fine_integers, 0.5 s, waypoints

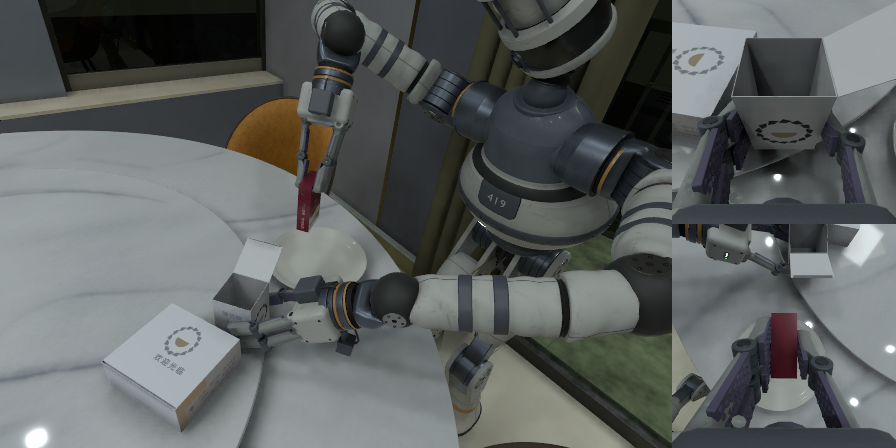R 464 -132 190, 39 28 -88, 58 -81 0, 21. L 618 -44 37, 51 -70 -50, -81 -59 0, 60. Camera 803 334 518, -53 -61 -58, -79 60 9
46378,-13213,18950,-27700,-8881,-7117,2127,61813,-4433,3682,21235,-10793,12264,6004

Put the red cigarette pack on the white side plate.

42668,-14742,9797,-27708,-8898,-6920,1542,61834,-4449,3600,21260,-10782,12239,5672
